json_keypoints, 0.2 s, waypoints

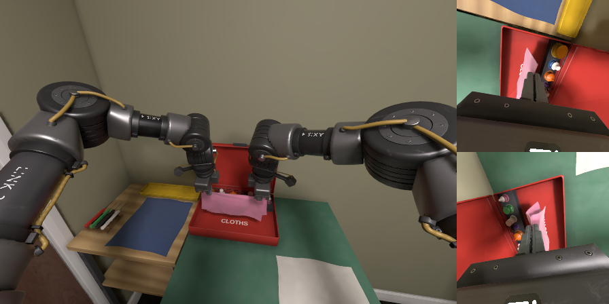R 635 16 185, 30 2 -95, -95 -7 -30, 2. L 622 206 186, 31 3 -95, 95 6 31, 2. Base. Camera 139 21 610, 87 20 -45, 22 -98 0
{"right": {"points": [599.0, 13.5, 299.0, 645.8, 16.9, 188.0, 624.8, 15.3, 181.3]}, "left": {"points": [585.3, 202.6, 299.8, 632.4, 206.3, 188.9, 611.5, 204.9, 182.2]}, "base": [0.0, 0.0, 0.000]}

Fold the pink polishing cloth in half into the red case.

{"right": {"points": [637.3, 14.2, 287.3, 691.7, 18.4, 179.9, 673.2, 17.0, 172.4]}, "left": {"points": [623.9, 202.2, 289.0, 678.6, 206.8, 181.8, 660.1, 205.6, 174.2]}}
